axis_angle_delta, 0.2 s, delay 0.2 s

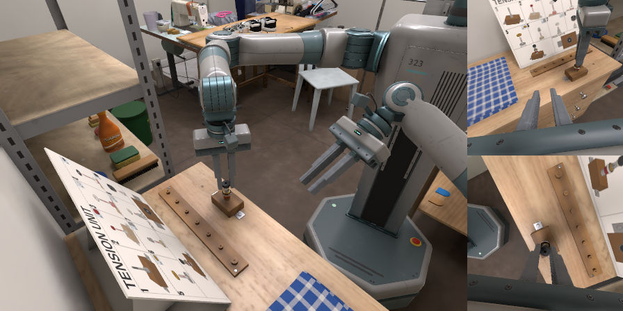R 636 -348 89, 0 0 -100, 71 -70 0, 21. L 571 -146 145, 65 -41 -64, -53 -85 0, 24. Base. Camera 1024 -2 600, -60 -49 -63, -60 80 -4

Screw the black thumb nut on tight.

right position: 0.0 0.0 0.0; rotation: 0.00 0.00 -1.00 62.4; gripper: 1.2
left position: 0.0 0.0 0.0
base: 0.0 0.0 0.0
